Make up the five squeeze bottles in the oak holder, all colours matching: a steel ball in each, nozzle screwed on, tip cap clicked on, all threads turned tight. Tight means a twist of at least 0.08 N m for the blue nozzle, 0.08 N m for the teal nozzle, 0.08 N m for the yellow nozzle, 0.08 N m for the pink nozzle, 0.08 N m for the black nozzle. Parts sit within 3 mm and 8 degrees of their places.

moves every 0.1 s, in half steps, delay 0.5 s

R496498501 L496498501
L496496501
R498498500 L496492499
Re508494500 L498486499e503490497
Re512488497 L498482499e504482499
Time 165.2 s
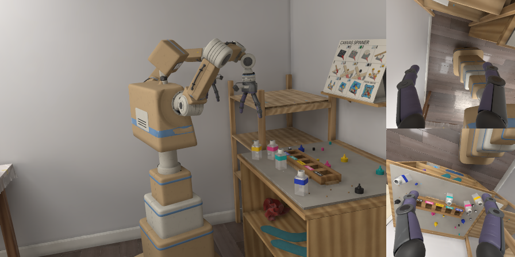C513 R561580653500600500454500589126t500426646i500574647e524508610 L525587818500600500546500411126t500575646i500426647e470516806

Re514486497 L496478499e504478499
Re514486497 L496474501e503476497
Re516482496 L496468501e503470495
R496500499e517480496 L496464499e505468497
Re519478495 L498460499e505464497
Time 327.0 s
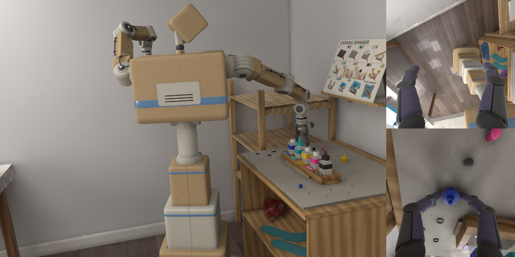C513 R643655732500600500538500408035t500474646i500526647e611556699 L431549788500600500599500487126t500575646i500426647e411477734

R482436478500494500500t500514495i500478492
R471420468500490500500t500514495
R460414452500488500500
R450416440500486502500
R444424429500484502500
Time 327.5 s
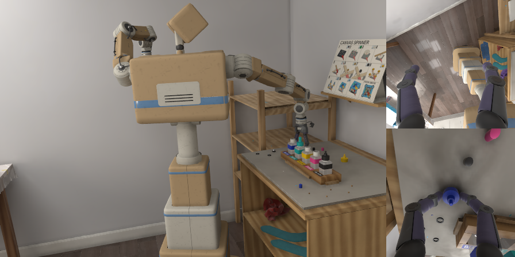C513 R643654732500600500538500407030t500477646i500523647e613556696 L431549788500600500599500487126t500575646i500426647e411477734

R443438423500486502500
R449456424499490504500
R459474436499494504500
R470488452
R481496470
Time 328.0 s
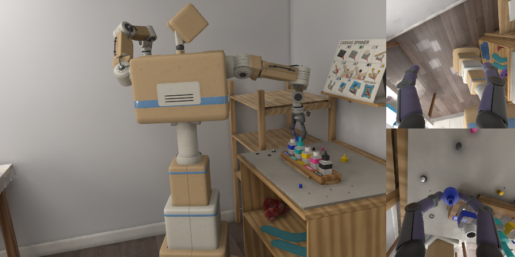C513 R635634723501600500546500411028t500478645i500522646e625543675 L431549788500600500599500487126t500575646i500426647e411477734

R491500484
R496502491
hold
hold
hold
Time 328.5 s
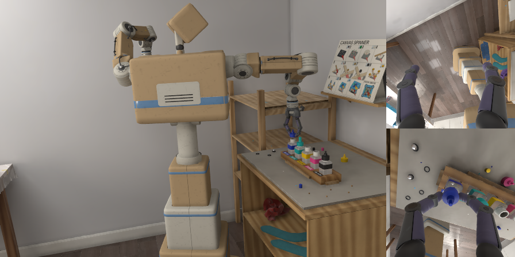C513 R624625706501600501553500415028t500478645i500522646e628529659 L431549788500600500599500487126t500575646i500426647e411477734

hold
hold
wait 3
R500498498
R502500498
R500502498
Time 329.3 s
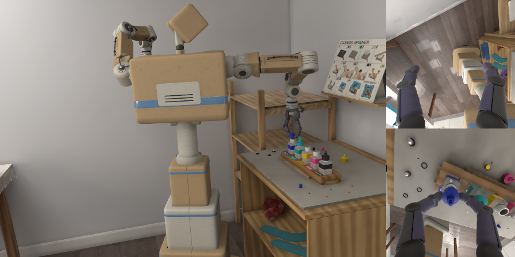C513 R623625704500600500553500415028t500478645i500522646e628528658 L431549788500600500599500487126t500575646i500426647e411477734

R498502498
R498502498
R498502498
R498502498
R496502497
R496504497
R498506500
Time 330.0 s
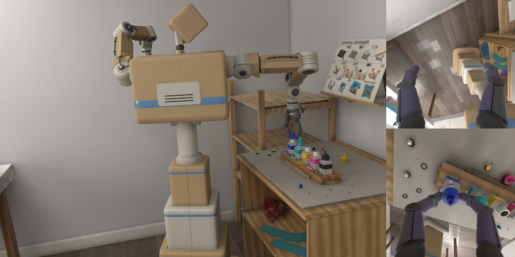C513 R624626704500600500553500415028t500478645i500522646e628529658 L431549788500600500599500487126t500575646i500426647e411477734

hold
hold
R496498497500544500500
R498498498500590500500
R498498498500608500500
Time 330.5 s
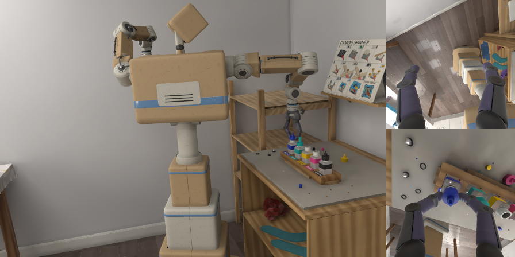C513 R624628704500600500553500415028t500478645i500522646e628529659 L431549788500600500599500487126t500575646i500426647e411477734

R498500498500608500500
R496500497500608500500
R496498499500610500500
R498498500500612500500
R498500498500610500500
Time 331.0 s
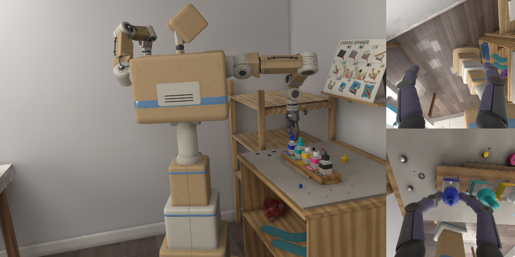C513 R624629704500600500514500401028t500478645i500522646e628530659 L431549788500600500599500487126t500575646i500426647e411477734

R498498498500612500500
R498498500500608500500
R498500500500608500500
R498500498500610500500
R498498498500612500500
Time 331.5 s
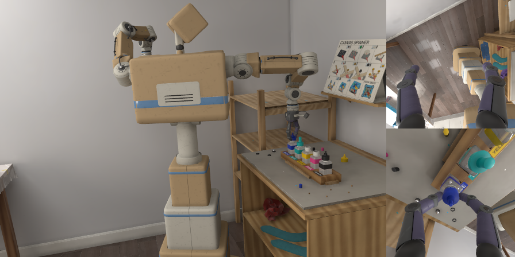C513 R624629704500600500424500435028t500478645i500522646e628530659 L431549788500600500599500487126t500575646i500426647e411477734

R498498498500610500500
R498500498500610500500
R498500498500610500500
R498498500500608500500
R498498498500608500500
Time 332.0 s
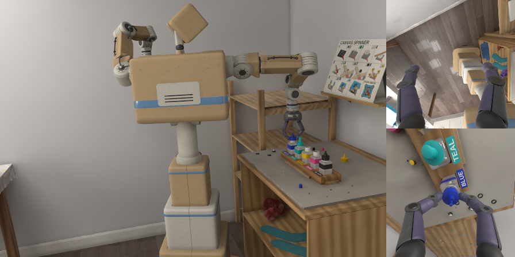C513 R624629704500600500404500529028t500478645i500522646e628530659 L431549788500600500599500487126t500575646i500426647e411477734

R498500498500610500500
R498500498500612500500
R498498498500610500500
R498498498500610500500
R498500498500612500500
